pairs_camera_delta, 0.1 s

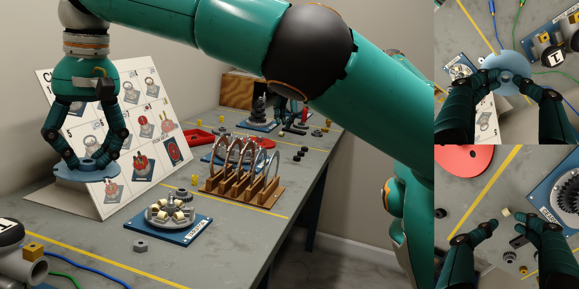R 233 -77 1487, -9 95 30, -38 -32 87, 27, tips 0 -23 145, 12 21 146, -12 21 147. L -187 20 620, -9 95 31, -85 8 -52, 19, tips 0 19 144, 12 -18 145, -12 -17 145. Base. Camera 406, 10 -95 -30

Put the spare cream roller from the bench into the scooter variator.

R: position x=+0 y=+3 z=+1 rotation rx=+0.1 ry=-0.7 rz=-0.2 grip=-2 thumb thumb_x=+0 thumb_y=+2 thumb_z=+0 index index_x=+0 index_y=-1 index_z=+0 middle middle_x=+0 middle_y=-2 middle_z=+0 | L: position x=+0 y=-1 z=+0 grip=-15 thumb thumb_x=+0 thumb_y=-30 thumb_z=-16 index index_x=+0 index_y=+26 index_z=-12 middle middle_x=+0 middle_y=+26 middle_z=-13 | base forward=+0 left=+0 turn_left=+0.0
